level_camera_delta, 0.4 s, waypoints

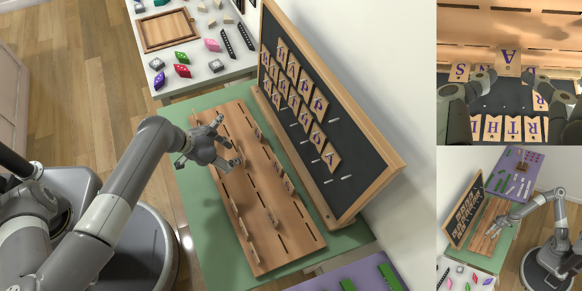R -24 745 435, 61 75 23, -36 0 93, 38, tips 0 -32 176, 30 124 157, 0 29 178, -30 122 159. Base. Camera 851, -7 85 53, 100 8 0

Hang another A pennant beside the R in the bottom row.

R515521507500500500495t500504500i500501500m500496500r500502498 B500500500
